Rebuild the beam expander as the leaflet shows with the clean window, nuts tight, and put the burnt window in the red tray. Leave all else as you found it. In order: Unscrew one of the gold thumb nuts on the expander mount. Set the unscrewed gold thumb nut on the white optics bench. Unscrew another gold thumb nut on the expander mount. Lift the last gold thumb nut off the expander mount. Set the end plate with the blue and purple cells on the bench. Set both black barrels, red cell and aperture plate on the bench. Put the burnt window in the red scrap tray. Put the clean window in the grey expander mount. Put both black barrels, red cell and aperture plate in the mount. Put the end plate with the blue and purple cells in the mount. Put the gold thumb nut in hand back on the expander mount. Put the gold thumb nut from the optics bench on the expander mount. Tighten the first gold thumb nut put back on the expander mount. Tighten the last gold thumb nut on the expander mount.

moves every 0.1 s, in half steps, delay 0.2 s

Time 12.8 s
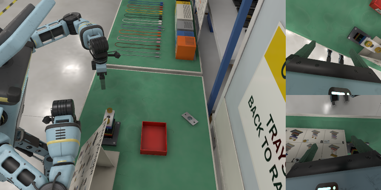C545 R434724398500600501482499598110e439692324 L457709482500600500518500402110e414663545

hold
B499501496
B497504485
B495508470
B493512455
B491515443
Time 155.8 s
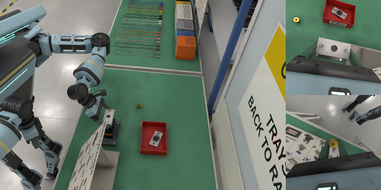C545 R402707384500600500442500581027e374664313 L470731436561579495492500400092e453674513

hold
hold
L500502500502500501511
L500500500
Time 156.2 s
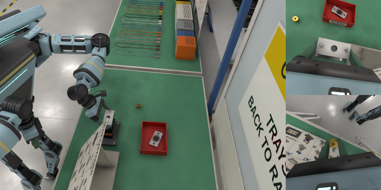C545 R402707384500600500442500581027e374664313 L470732436561579495492499400092e453675513

L500498500
R503500502 L497496501
R513500513 L480492502
R530502528 L462486505
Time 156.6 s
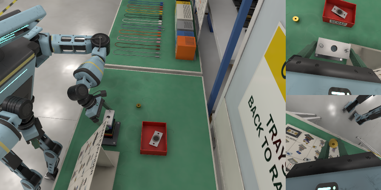C545 R402707384500600500442500581027e374664313 L470731436561579495492500400103e453675513

R550502544 L444470511
R566504556 L437456523
R574504563e568494565 L464456551
R575504566e563492566 L504468579497496501500
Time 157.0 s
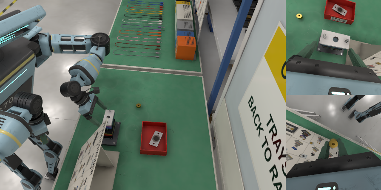C545 R412708393499600500442500581027e385664321 L459725439561579495492500400103e453672513

R575502566 L531480591490482508500
R576504567 L546490586481464516500
R576504564 L558498570468444525500
R577504563 L565506555460428532500e469508567
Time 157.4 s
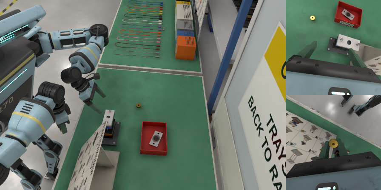C545 R428709407499600500442500581027e398663337 L463720456557582497506492400103e447670533

R579504559499506497500 L568510546460418535500e479506543
R582506554499512497500 L569510544466414533500
R589508547501518498500 L566510545470414534500
R591510539501524498500 L565510544473414533472
